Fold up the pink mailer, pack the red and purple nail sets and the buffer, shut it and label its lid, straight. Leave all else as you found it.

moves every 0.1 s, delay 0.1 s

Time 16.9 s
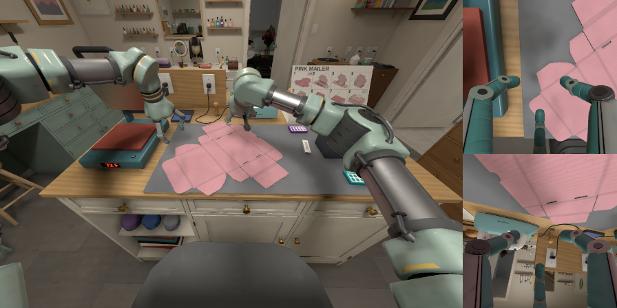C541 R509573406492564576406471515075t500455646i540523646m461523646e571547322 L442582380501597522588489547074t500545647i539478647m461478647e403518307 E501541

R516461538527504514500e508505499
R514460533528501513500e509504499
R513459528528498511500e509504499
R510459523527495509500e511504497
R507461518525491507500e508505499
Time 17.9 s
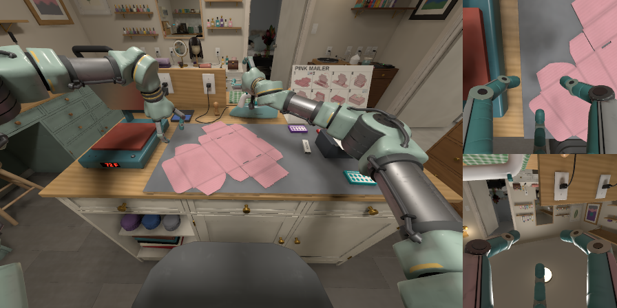C541 R515542428471498596419447474075t500455646i540523646m461523646e581548320 L442581380501597522588489547074t500545647i539478647m461478647e403517307 E501541

R483495488511479491500e504505500
R480504485508479488500e502504500
R478510483505479486500e500502500
R476517482502480484500
R476521481500481482500
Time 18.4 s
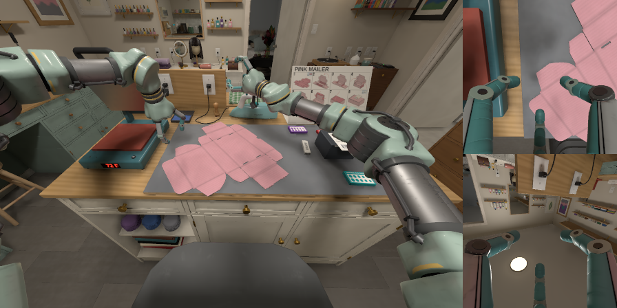C541 R507541424445489582426462445075t500455646i540523646m461523646e584549319 L442582380500597522588489547074t500545647i539478647m461478647e403518307 E501541

R476525481498483480500e492502503
R479528481497485479500e492502502
R483532483495487478500e489501504
R488535485494490477500e490502502
R494535487493493477500e489502504
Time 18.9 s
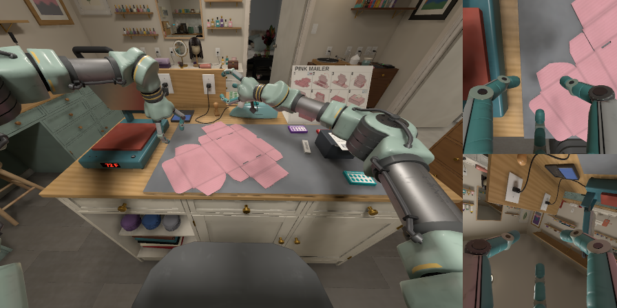C541 R498552417426509567433479429075t500455646i540523646m461523646e582548320 L442582380500597522588489547074t500545647i539478647m461478647e403518307 E501541

R499536490492495477500e489501502
R505534493492498477500e489500502
R510533496492501476500e486500504
R516532498493504477500e489500503
R520529501493506478500e487499504
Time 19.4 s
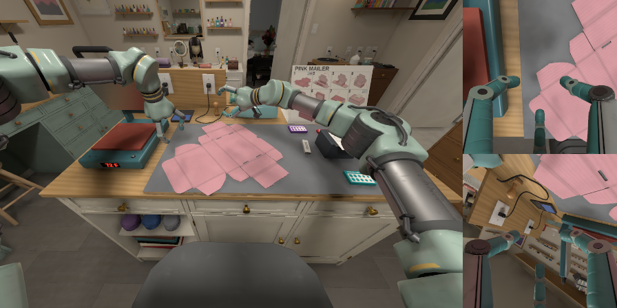C541 R497568414430539559433493426075t500455646i540523646m461523646e579547320 L442582380501598522588489547074t500545647i539478647m461478647e403517307 E501541

R524526502494508479500e488499504
R527521504494510480500e488500503
R529518505495511481500e488501503
R531514505496512482500e489498502
R531511505497513484500e489498503
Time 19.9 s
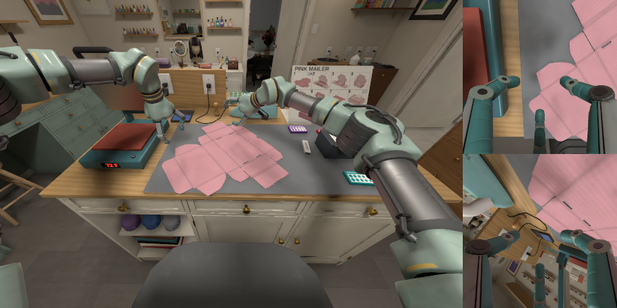C541 R507580415451562561426507434075t500455646i540523646m461523646e576547321 L442582380501598522588489547074t500545647i539478647m461478647e403518307 E501541

R531508505498513485500e490499502
R529504505499513487500e490499502
R528502505499513488500e490500501
R527500504500513489500e490500502
R525498504500512491500e491500501
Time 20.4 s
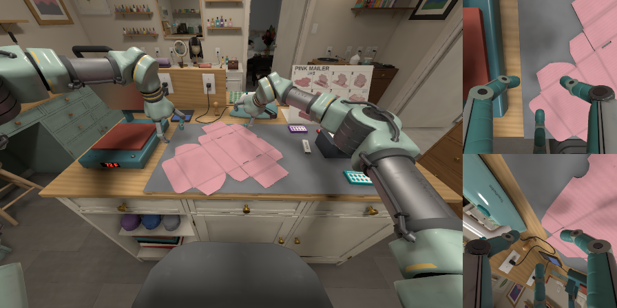C541 R520583418476572565418521447075t500455646i540523646m461523646e574545321 L442581380501598522588489547074t500545647i539478647m461478647e403517307 E501541

R522498502501511492500e491501503
R520497502501510493500e492503502
R517496501501508494500
R514497501501507495500
R511497500501506496500
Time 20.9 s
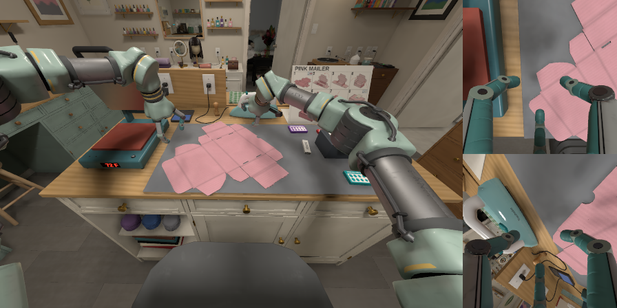C541 R529583420494573568414530460075t500455646i540523646m461523646e573545322 L442582380501597522588489547074t500545647i539478647m461478647e403517307 E501541

R509497500
R506497499500503498500
R504498498500502499500
R502498498
hold
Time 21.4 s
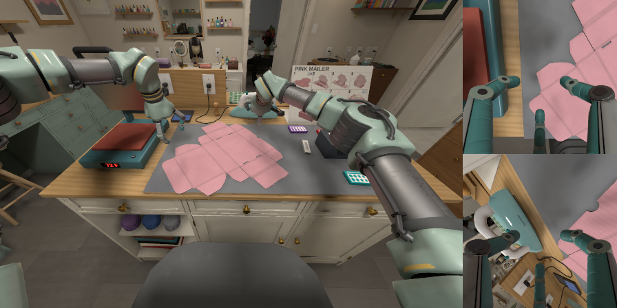C541 R532583420501573568413534465075t500455646i540523646m461523646e572544322 L442582380501598522588489547074t500545647i539478647m461478647e403518307 E501541

hold
L500498498
L499497498500499500500
L496496497500498499500
L491494497501495497500
L486492495501493496500e492497493
L481489494502490494500e488494489
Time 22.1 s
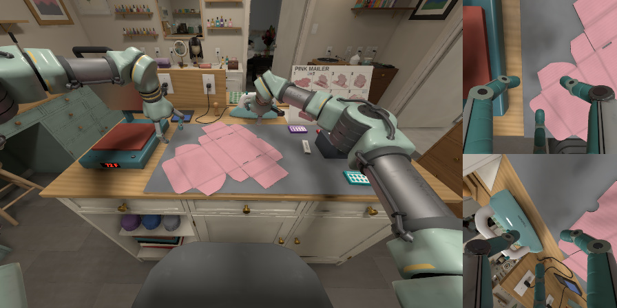C541 R532583420502573568413534466075t500455646i540523646m461523646e572544322 L440581379501597522587488549074t500545647i539478647m461478647e402517306 E501541

L476487492502487493500e485492485
L472485490502484491500e481492481
L468484487502482488500e477493477
L465482485502480486500e474493472
L462482482502477483500e471494469
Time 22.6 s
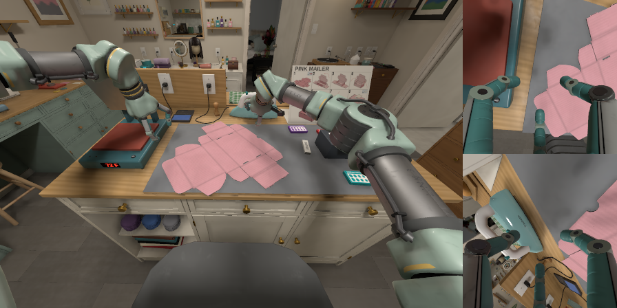C541 R532583420502573568413534466075t500455646i540523646m461523646e572544322 L431577377507596526574478563074t500545647i539478647m461478647e394514298 E501541

L461482480501475481500e469496464
L461483478501472478500e466500460
L462485475501470474500e465504457
L463486474501469471500e464509453
L466488472500467467500e464515451
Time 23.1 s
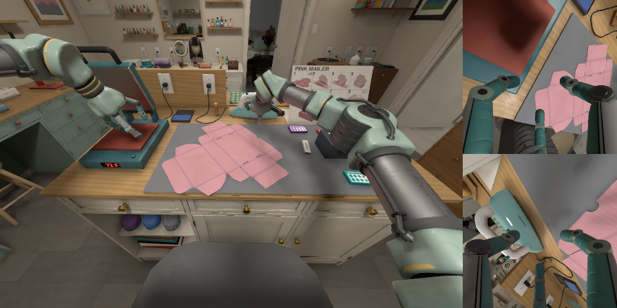C541 R533583420502573568413534466075t500455646i540523646m461523646e572544322 L415570370523592533539460583074t500545647i539478647m461478647e380512282 E501541

L469490472499467463500e465522450
L474493473498466458500e466529450
L479496475496467454500e468537451
L486498477494467450500e471545455
L493500480493469446500e474554459
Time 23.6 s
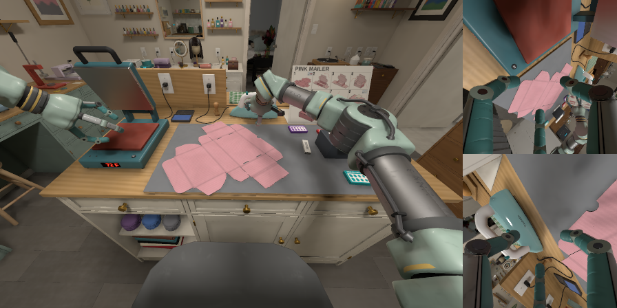C541 R533583421502573568413534466075t500455646i540523646m461523646e572544322 L403566360549573549474459587074t500545647i539478647m461478647e365521261 E501541

L500502483491472443500e479560465
L506505487490477444500e484566473
L512510489491485450500e491571481
Re496500501 L518517489495496463500e495571491
Re496505501 L525524487501506479500e501570500
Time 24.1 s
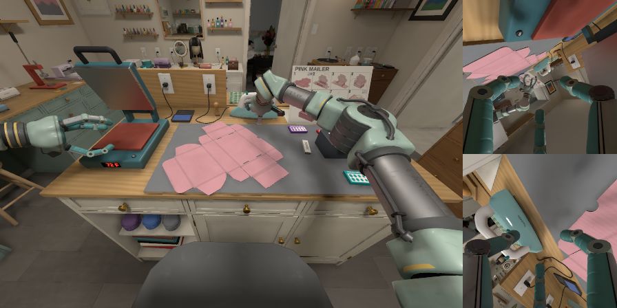C541 R533583421502573568413534466075t500455646i540523646m461523646e572544322 L403567355569534565429509570074t500545647i539478647m461478647e357546246 E501541

L533532486507515494500e506568510
L541536487512521505500e511566519
L549537490515524511500e516563530
L557535495517527514500e521557540
L564533498518528516500e526551549
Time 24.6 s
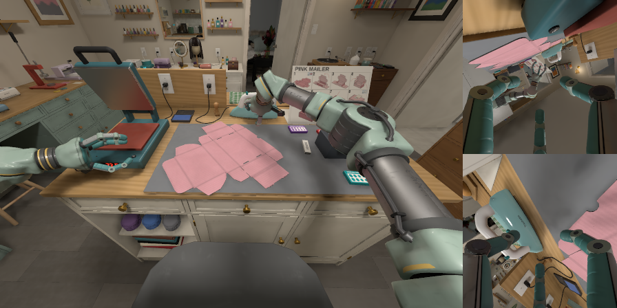C541 R533583421502573568413534466075t500455646i540523646m461523646e572545322 L416579350583520552445511583074t500545647i539478647m461478647e359572249 E501541

L569528501519530517500e531544556
L573523502520530518500e536536563
L575517503521531519500e539526566
L576512503522531519500e542516568
L503500498500502499500
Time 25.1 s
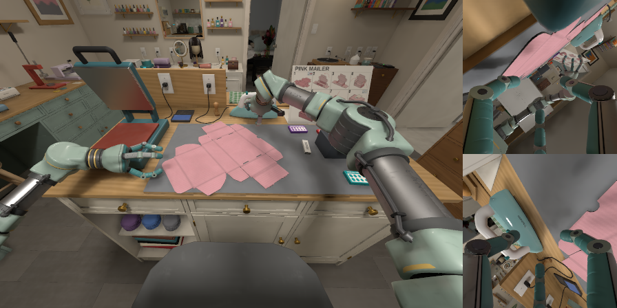C541 R533583421502573568413534466075t500455646i540523646m461523646e572545322 L438590349591528529474484595074t500545647i539478647m461478647e367587264 E501541

hold
hold
hold
hold
R501499497 L501490496
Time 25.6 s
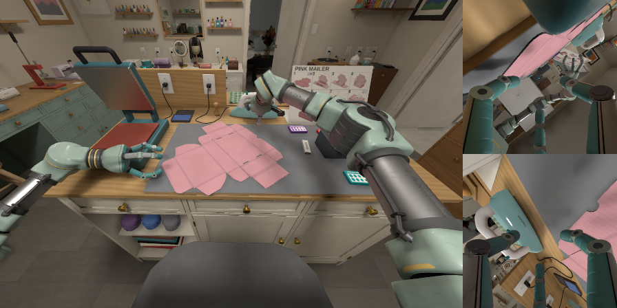C541 R533583421502573568413534466075t500455646i540523646m461523646e572545322 L439590349592527528476484596074t500545647i539478647m461478647e368588265 E501541

L501481494
R502500497 L501470492
R502501497499500500500 L502464490501501501500
R502501497 L507464491503504506500
R502501497 L513469494505507511500
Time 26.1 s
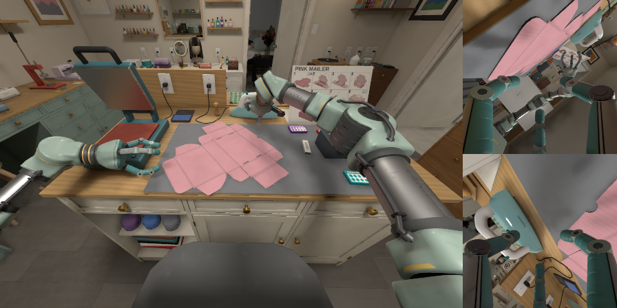C541 R533583420502573568413534466075t500455646i540523646m461523646e572545322 L439583347592527528476484596074t500545647i539478647m461478647e366585265 E501541

R502501497 L519479498506510516500
R502501497 L523488500507511518500
R502501497 L525494502508512520500
R502501497499500500500 L525497502508513520500
R502502496 L525498503508513521500
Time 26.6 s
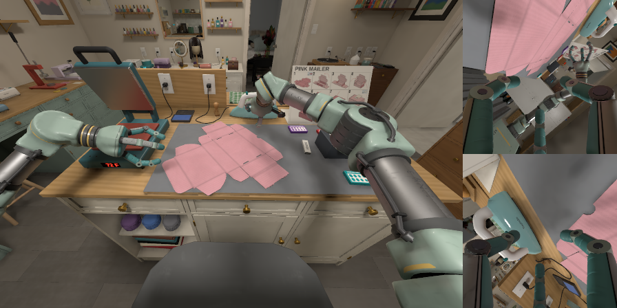C541 R533584420502574567413534465075t500455646i540523646m461523646e573546322 L445575346588543519493473596074t500545647i539478647m461478647e368578275 E501541

R503502495 L525498503508513521500
R503503495499500500500 L526498503508512521500
R503503495 L526499503509512520500
R503504495498500500500 L527500502509512520500
R503504495 L527501502508513520500
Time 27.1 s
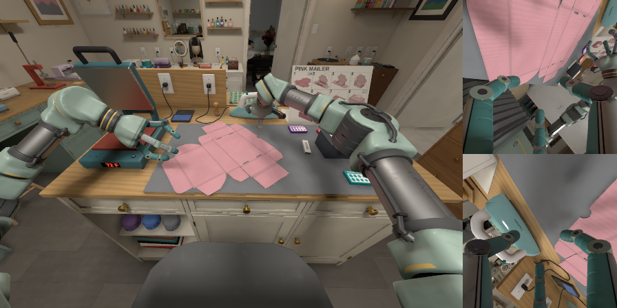C541 R534586418502575566413534465075t500455646i540523646m461523646e574546322 L455576347575565510519464591074t500545647i539478647m461478647e375570290 E501541

R503504494 L528502503508513520500
R504504494499500501500 L529503503508512520500
R504504494499500501500 L531506503508512520500
R503504495498500500500 L532508503508512520500
R502503496 L534510503508512520500
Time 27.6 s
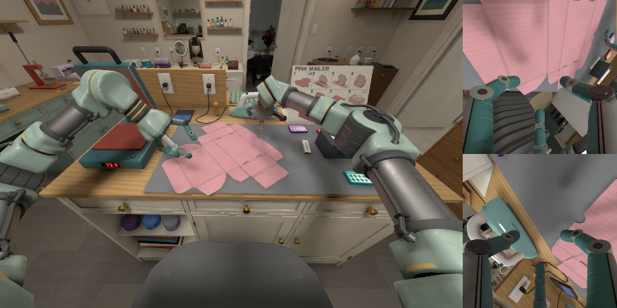C541 R535588417502576565412533464075t500455646i540523646m461523646e576547321 L465578349556583507545463581074t500545647i539478647m461478647e386561303 E501541

R502502496499500500500 L535513504508512520500
L537515504508512520500
R502501497 L539517504508513520500
R502501497 L540518504509513520500
R502501497499500500500 L541519504509513520500
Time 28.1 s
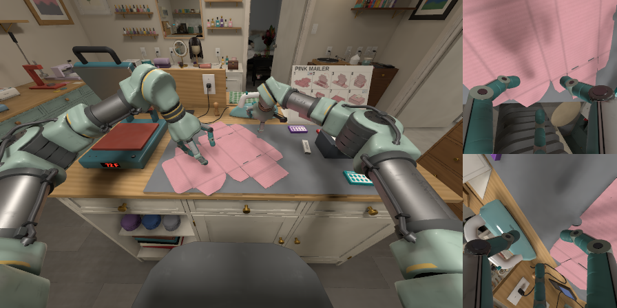C541 R535589416502577564412532464075t500455646i540523646m461523646e576547321 L479585351532594509567470568074t500545647i539478647m461478647e401552314 E501541

R501501497 L541519504509513520500
R501501497 L540518504509512520500
R501501496 L535516503508511518500
L528513502506509515500
L518508501504506509500
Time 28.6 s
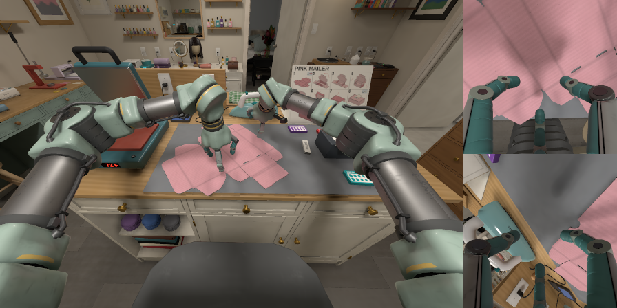C541 R535590415502578563412532463075t500455646i540523646m461523646e577548321 L494593353507598517584484552074t500545647i539478647m461478647e423544323 E501541

hold
hold
hold
hold
hold
